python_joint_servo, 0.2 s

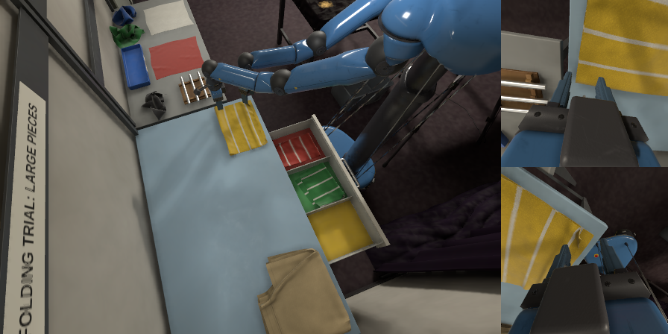R joints -36 47 47 0 -93 41, 575 139 852, 0 0 -100, -10 -100 0, 58. L joints 2 49 42 0 -92 -142, 697 237 858, 0 0 -100, -64 77 0, 47. Torso joints 654. Base. Camera 209 892 1826, 19 -36 -91, -92 -38 -4
right.servo_j([-0.623, 0.812, 0.814, -0.002, -1.623, 0.720])
right.gripper.move(0.058)
left.servo_j([0.034, 0.862, 0.736, -0.002, -1.601, -2.483])
left.gripper.move(0.047)
torso.move(0.654)
base.move(0.000, 0.000, 0.000)

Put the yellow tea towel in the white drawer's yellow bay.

right.servo_j([-0.623, 0.813, 0.808, -0.002, -1.619, 0.720])
left.servo_j([0.034, 0.862, 0.730, -0.002, -1.594, -2.483])
